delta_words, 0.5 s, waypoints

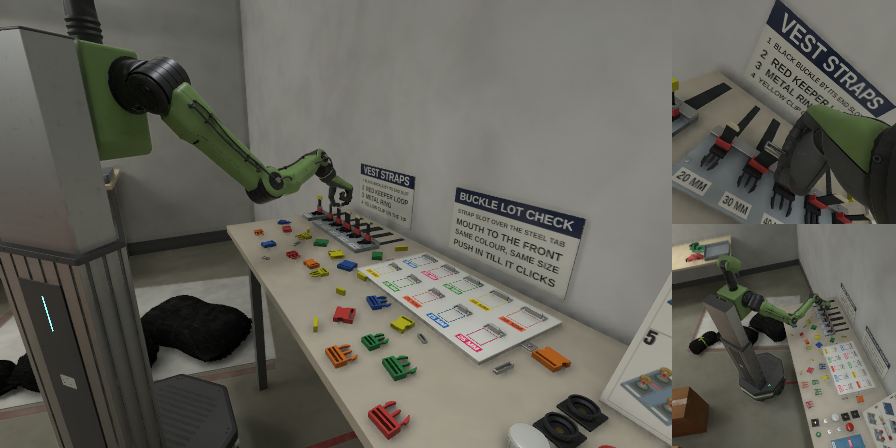R 26 347 1236, 5 100 0, 87 -4 48, 1, tips 18 35 106, 19 56 108, 7 45 63, -10 43 55. Base. Camera 439, 0 32 95, 100 -1 0

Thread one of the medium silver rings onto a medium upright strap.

R down 36 tipleft 1 close 1t500506497i501493496m500500500r500499500 B500500500
